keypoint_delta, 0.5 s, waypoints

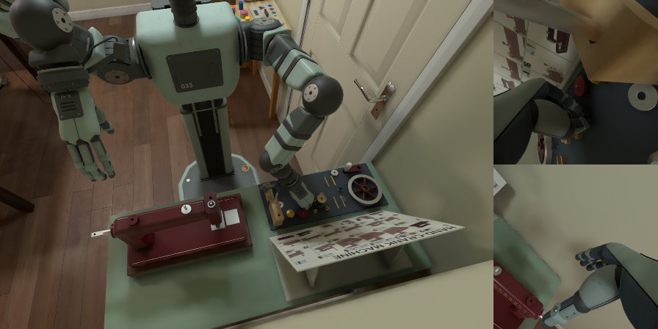R -249 370 262, 0 100 0, 24 0 -97, 81, tips 13 -10 103, 18 89 104, 3 90 105, -11 90 102. L 201 829 362, 30 92 25, -58 -3 81, 0, tips 12 -31 104, 13 -51 104, 6 -37 57, -8 -35 50. Base. Camera 849, 0 85 53, 100 0 0

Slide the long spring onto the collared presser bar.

R501500499499500501499501501 L500503500500499500495499508t501495499i500503499m500500500r500500501 B500500500
